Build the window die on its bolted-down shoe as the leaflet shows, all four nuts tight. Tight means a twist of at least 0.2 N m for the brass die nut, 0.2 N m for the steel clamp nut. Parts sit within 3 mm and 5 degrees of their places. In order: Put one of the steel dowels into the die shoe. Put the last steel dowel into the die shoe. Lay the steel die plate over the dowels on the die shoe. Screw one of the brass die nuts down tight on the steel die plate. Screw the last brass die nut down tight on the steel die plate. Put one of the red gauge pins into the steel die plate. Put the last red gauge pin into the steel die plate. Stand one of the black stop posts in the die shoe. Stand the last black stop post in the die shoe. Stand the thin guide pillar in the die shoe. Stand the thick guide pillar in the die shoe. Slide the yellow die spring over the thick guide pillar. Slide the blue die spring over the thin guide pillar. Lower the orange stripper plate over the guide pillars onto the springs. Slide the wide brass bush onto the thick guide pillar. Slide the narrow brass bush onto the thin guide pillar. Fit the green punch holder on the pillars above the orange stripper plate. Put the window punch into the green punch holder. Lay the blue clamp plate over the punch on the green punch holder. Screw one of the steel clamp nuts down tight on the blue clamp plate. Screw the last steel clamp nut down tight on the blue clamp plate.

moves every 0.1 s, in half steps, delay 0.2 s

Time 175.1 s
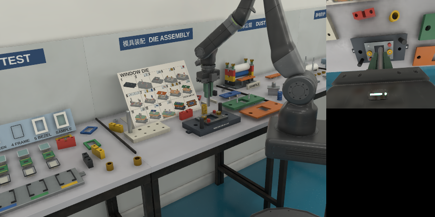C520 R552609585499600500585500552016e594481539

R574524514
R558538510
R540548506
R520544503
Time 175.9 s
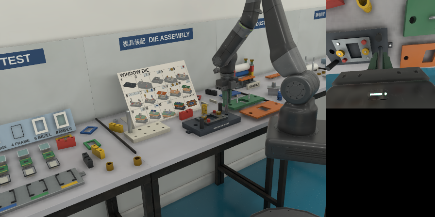C520 R571622589500600500585500552016e594483548

hold
hold
hold
R499498497
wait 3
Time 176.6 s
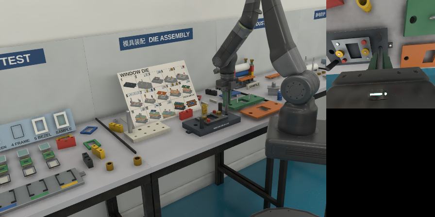C520 R571622589500600500586500552016e594483548

R501504498
R501510498
R500510500
R502508501
R503504499
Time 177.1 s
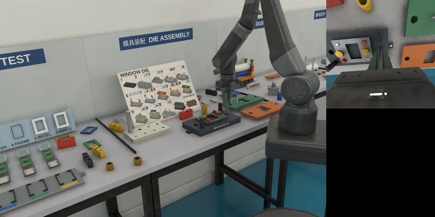C520 R571624589500600500586500552016e592484549

R501502498
hold
hold
R501504498
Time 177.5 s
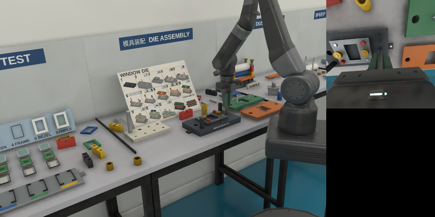C520 R571625589500600500586500552016e591485550

R501512498
R501518498
R501516498
R501508498
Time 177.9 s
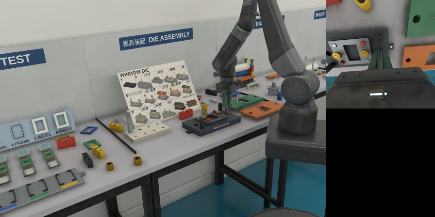C520 R571627589500600500586500552016e589486551

hold
hold
R501500498500500500512
hold
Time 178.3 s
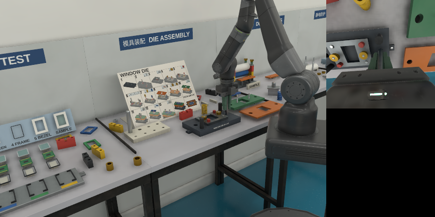C520 R571629589500600500586500552016e588487552

hold
hold
hold
hold
hold
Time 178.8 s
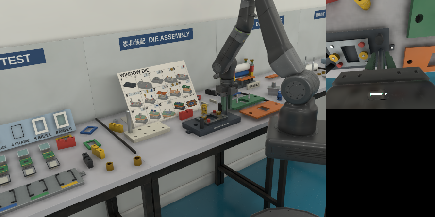C520 R571629589500600500586500552028e588487552

hold
hold
hold
R500452500
